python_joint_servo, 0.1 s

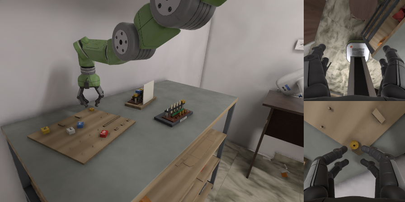R joints 35 52 -4 41 146 99 92, 574 -561 46, 5 -11 -99, 92 39 0, 30, tips 18 -23 147, 18 23 147, -18 23 147, -18 -22 146. L joints -18 -23 86 55 106 163 -146, 452 78 190, 0 0 -100, 0 -100 0, 126, tips 18 74 147, 18 -74 147, -18 -74 147, -18 74 147. Torso joints 804. Base. Camera 190 102 357, 13 -92 -37, -99 -16 6
right.servo_j([0.607, 0.900, -0.065, 0.714, 2.541, 1.734, 1.603])
right.gripper.move(0.030)
right.move_thumb(0.018, -0.023, 0.147)
right.move_index(0.018, 0.023, 0.147)
right.move_middle(-0.018, 0.023, 0.147)
right.move_ring(-0.018, -0.022, 0.146)
left.servo_j([-0.308, -0.398, 1.499, 0.958, 1.858, 2.849, -2.547])
left.gripper.move(0.126)
left.move_thumb(0.018, 0.074, 0.147)
left.move_index(0.018, -0.074, 0.147)
left.move_middle(-0.018, -0.074, 0.147)
left.move_ring(-0.018, 0.074, 0.147)
torso.move(0.804)
base.move(0.000, 0.000, 0.000)

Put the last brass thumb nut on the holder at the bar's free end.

right.servo_j([0.607, 0.908, -0.078, 0.696, 2.557, 1.700, 1.619])
right.move_thumb(0.019, -0.023, 0.146)
right.move_middle(-0.018, 0.022, 0.147)
right.move_ring(-0.018, -0.022, 0.147)
left.servo_j([-0.308, -0.397, 1.499, 0.957, 1.858, 2.849, -2.546])
